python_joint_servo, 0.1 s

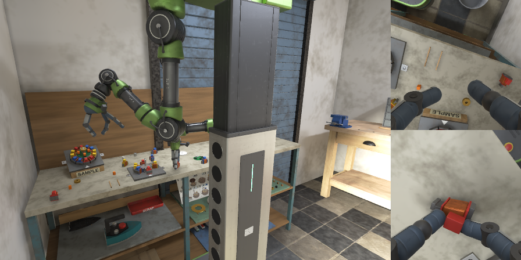R joints -58 5 78 -45 -91 -84, 366 65 44, 5 -10 -99, -80 59 -10, 60, tips 0 -19 147, 12 104 128, -12 11 144. L joints 43 -6 138 -36 -106 -137, 267 481 299, 0 0 -100, -24 97 0, 66, tips 0 21 145, 12 -104 128, -12 -21 147. Torso joints 781. Base. Camera -714 556 519, 84 -48 -23, -50 -87 -1
right.servo_j([-1.015, 0.096, 1.368, -0.793, -1.582, -1.470])
right.gripper.move(0.060)
right.move_thumb(0.000, -0.019, 0.147)
right.move_index(0.012, 0.104, 0.128)
right.move_middle(-0.012, 0.011, 0.144)
left.servo_j([0.752, -0.111, 2.402, -0.626, -1.846, -2.391])
left.gripper.move(0.066)
left.move_thumb(0.000, 0.021, 0.145)
left.move_index(0.012, -0.104, 0.128)
left.move_middle(-0.012, -0.021, 0.147)
torso.move(0.781)
base.move(0.000, 0.000, 0.000)

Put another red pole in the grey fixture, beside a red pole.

right.servo_j([-1.015, 0.095, 1.369, -0.792, -1.582, -1.470])
right.gripper.move(0.044)
right.move_thumb(0.000, -0.002, 0.141)
right.move_middle(-0.012, 0.000, 0.139)
left.gripper.move(0.065)
left.move_thumb(0.000, 0.021, 0.146)
left.move_index(0.012, -0.103, 0.129)
